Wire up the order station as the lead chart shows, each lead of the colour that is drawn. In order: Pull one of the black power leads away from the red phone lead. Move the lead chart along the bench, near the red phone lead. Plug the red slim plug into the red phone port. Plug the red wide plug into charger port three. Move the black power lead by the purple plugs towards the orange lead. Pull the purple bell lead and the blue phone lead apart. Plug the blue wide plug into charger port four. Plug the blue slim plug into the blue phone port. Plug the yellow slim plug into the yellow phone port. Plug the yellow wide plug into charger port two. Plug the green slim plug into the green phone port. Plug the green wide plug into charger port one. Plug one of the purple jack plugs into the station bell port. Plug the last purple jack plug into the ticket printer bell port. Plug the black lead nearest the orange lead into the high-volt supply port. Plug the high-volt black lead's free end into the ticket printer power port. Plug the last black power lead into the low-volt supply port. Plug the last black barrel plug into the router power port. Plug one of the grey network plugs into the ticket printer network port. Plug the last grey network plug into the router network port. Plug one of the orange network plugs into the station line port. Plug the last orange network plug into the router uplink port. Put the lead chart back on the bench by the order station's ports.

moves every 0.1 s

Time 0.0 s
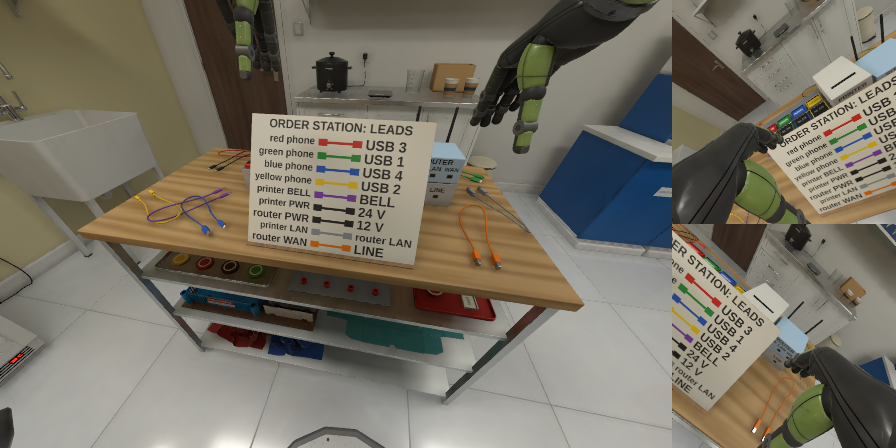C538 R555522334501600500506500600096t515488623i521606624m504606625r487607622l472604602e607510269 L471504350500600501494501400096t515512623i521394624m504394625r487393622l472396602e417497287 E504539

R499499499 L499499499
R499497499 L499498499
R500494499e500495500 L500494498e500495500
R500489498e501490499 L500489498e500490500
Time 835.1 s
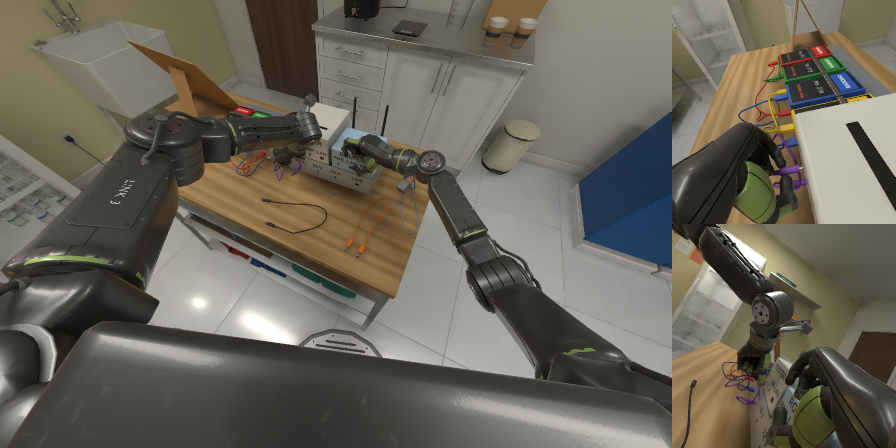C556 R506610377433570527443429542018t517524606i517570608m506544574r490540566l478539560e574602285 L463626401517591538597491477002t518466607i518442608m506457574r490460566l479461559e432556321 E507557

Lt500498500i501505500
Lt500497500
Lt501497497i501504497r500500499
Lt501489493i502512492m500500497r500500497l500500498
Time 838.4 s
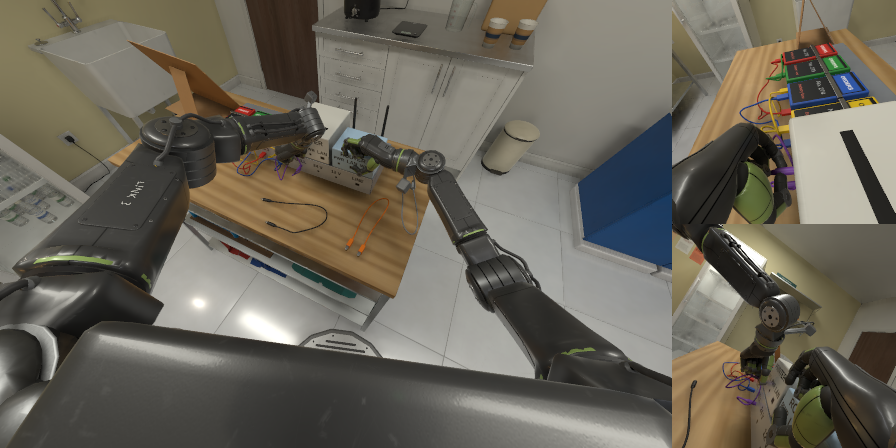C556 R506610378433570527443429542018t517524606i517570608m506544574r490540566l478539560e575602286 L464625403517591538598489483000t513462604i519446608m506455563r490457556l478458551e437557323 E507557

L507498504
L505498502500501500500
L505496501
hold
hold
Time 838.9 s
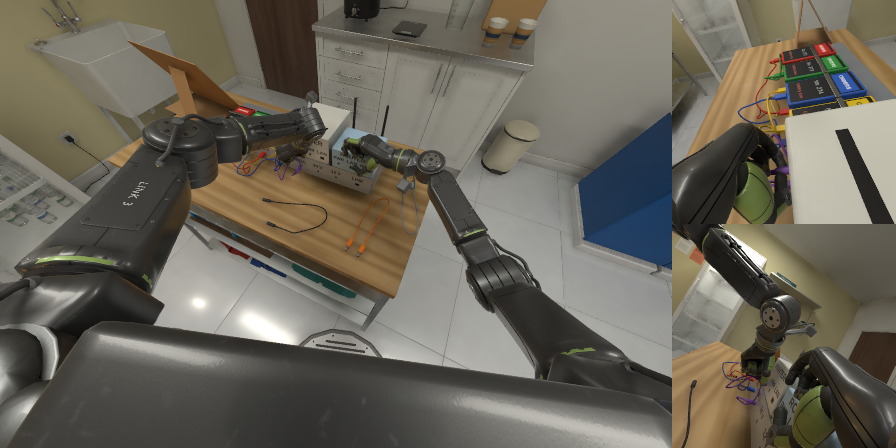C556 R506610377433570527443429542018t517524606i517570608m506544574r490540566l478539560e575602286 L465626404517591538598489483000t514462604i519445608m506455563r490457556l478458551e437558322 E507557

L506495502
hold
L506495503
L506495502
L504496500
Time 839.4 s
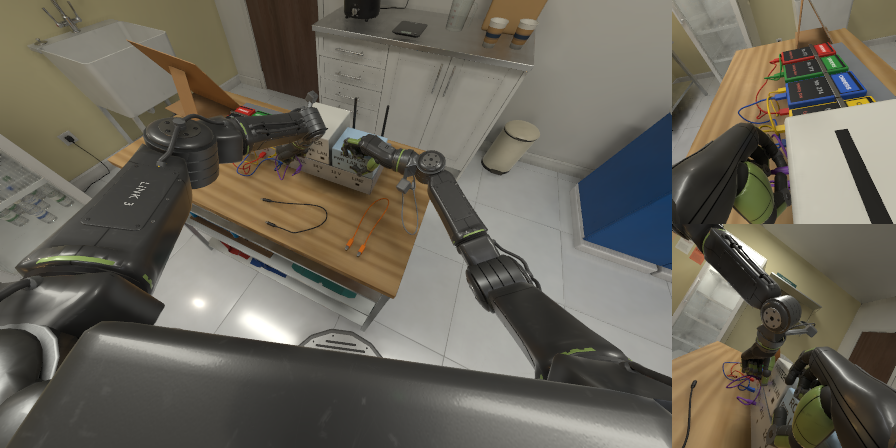C556 R506610377433570527443429542018t517524606i517570608m506544574r490540566l478539560e575602286 L465626404517591538598489483000t514461604i519445608m506455563r490457556l478458551e438558322 E507557

L502497499
L501498498
L500498498
L500498498e503496501
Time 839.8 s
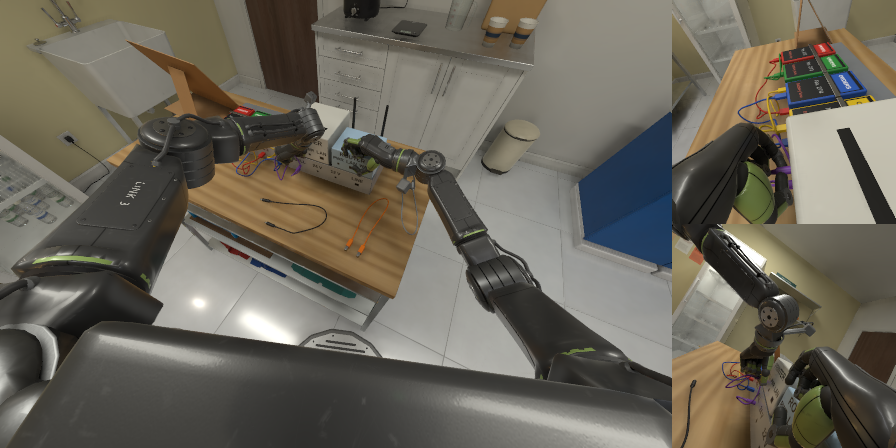C556 R506610377433570527443429542018t517524606i517570608m506544574r490540566l478539560e574602285 L464626403517591538598489482000t515462604i519446608m506455563r490457556l478458551e435557322 E507557

L500498498e502497500
hold
L501498499
Lt504486493i503515489m500500502r500501502l500501501
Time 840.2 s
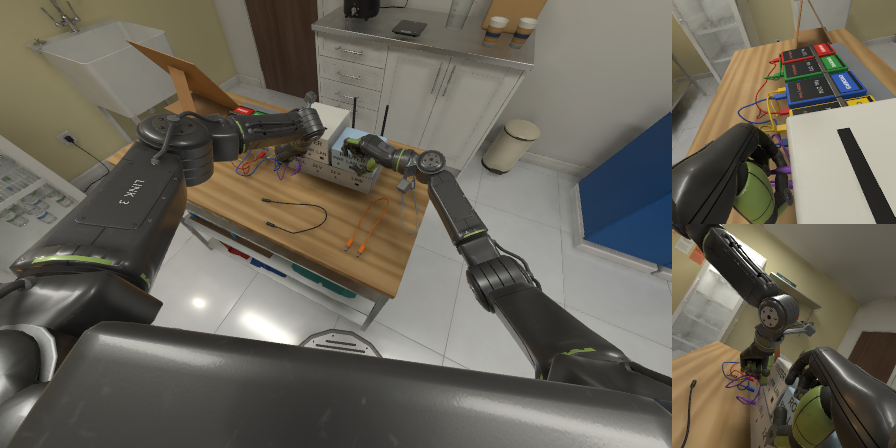C556 R506610377433570527443429542018t517524606i517570608m506544574r490540566l478539560e575602285 L464626403517591538598489482000t515462604i519446608m506455563r490457556l478458551e436556322 E507557

Lt503498501i501502496m500501507r500502506l501502505
Lt503507503i499492499r500501506
L500499499t503509503i499491500m500500506r500501508l501502506
Lt502508502i498491500m500501505r500501505l500501504
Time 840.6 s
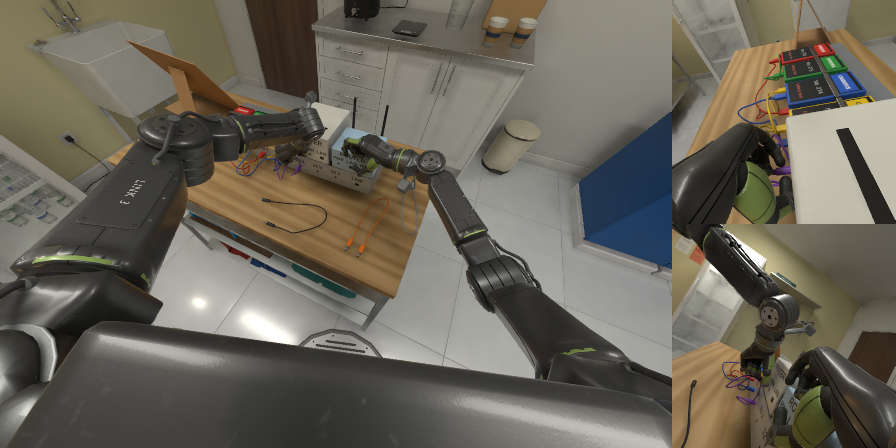C556 R506610377433570527443429542018t517524606i517570608m506544574r490540566l478539560e574602285 L464626403517591538598489482007t518469607i518438608m506456571r490459564l479461558e436556322 E507557

Lt500504500i499496500
Lt500500499m500501503r500500502l500500501
L499497498i500501500
L498492495
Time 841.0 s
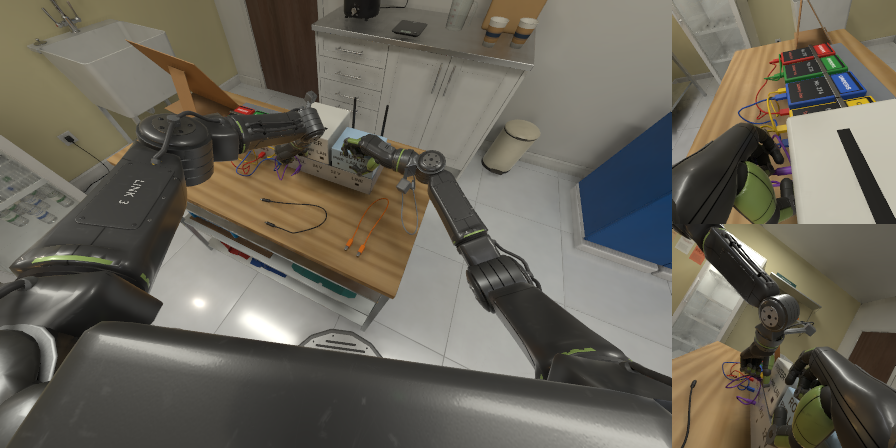C556 R506610377433570527443429542018t517524606i517570608m506544574r490540566l478539560e574602285 L464625403517591538598489482009t518470606i518435608m506457574r490460566l479461559e435556322 E507557

L496486491
L493484485
L491486481
L491488479
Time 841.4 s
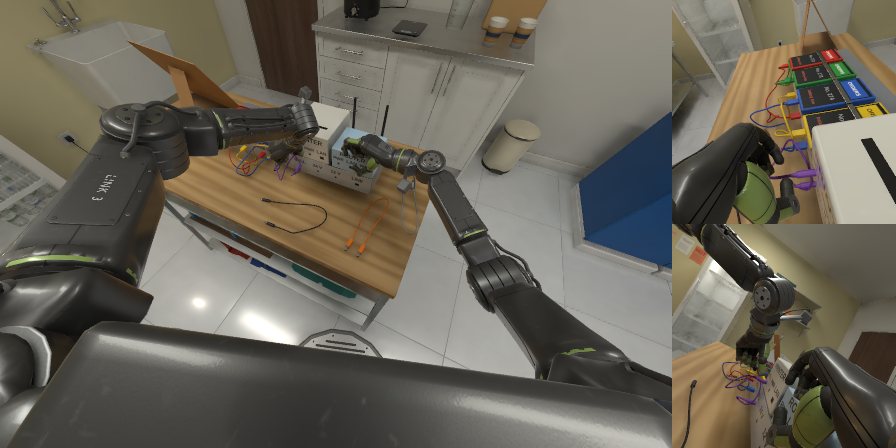C556 R506610377433570527443429542018t517524606i517570608m506544574r490540566l478539560e574602285 L461619396517591538598489482009t518470606i518436608m506457574r490460567l479461559e427552321 E507557

L491489479
L492491482
L494493487e491493498
L497495493
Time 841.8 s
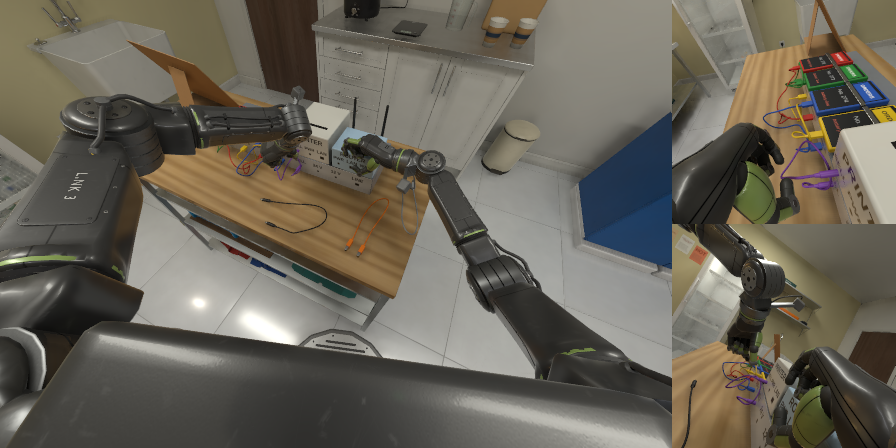C556 R506610377433570527443429542018t517524606i517570608m506544574r490540566l478539560e575602285 L458616390517591538598489482009t518470606i518436608m506457574r490460567l479461559e420548319 E507557

hold
L501499498
hold
L500497498
L498490495
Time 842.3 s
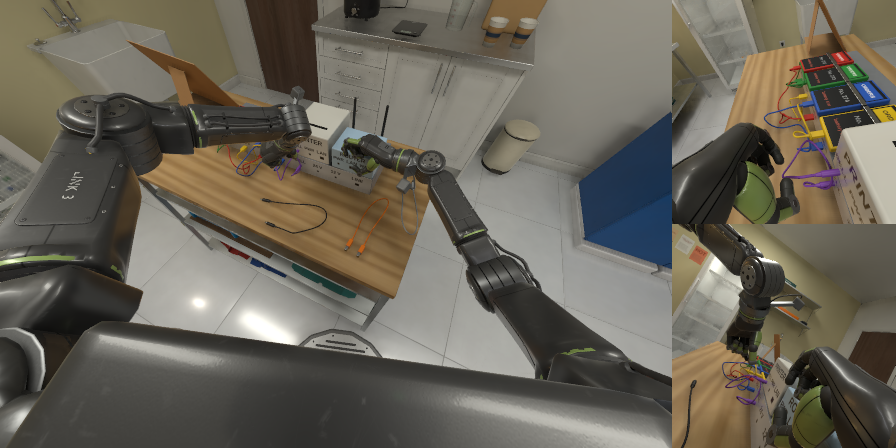C556 R506610377433570527443429542018t517524606i517570608m506544574r490540566l478539560e574602285 L458616390517591538598489482009t518470606i518436608m506457574r490460567l479461559e419548319 E507557

L496482491
L495477488
R500499498500501499500t500505500i500495500 L493476485499501499500
R498499496498503498500 L490477481498504498500
